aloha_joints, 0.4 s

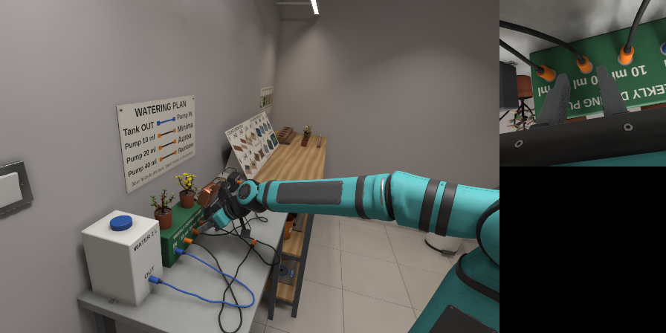R joints 43 -13 124 36 28 -48, 543 -358 924, 69 -26 -67, 35 94 0, 32. Camera 436 368 1420, -4 -93 -35, -100 2 6
[0.744, -0.220, 2.158, 0.635, 0.493, -0.842, 0.29]

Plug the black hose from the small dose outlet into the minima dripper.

[0.677, -0.306, 2.212, -0.021, 0.396, 0.021, 0.43]
